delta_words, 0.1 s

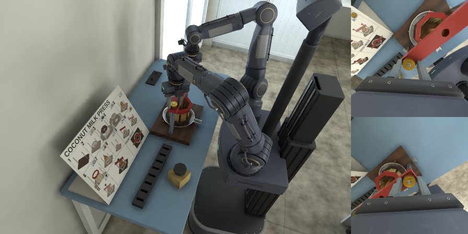R 119 777 1055, 0 100 0, 77 0 64, 41. L 47 777 838, 0 100 0, 92 0 40, 41. Base. Camera 1005, 5 72 70, 100 -7 0

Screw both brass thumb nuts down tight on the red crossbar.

R right 0 ccw 24 L down 1 ccw 29 B500500500
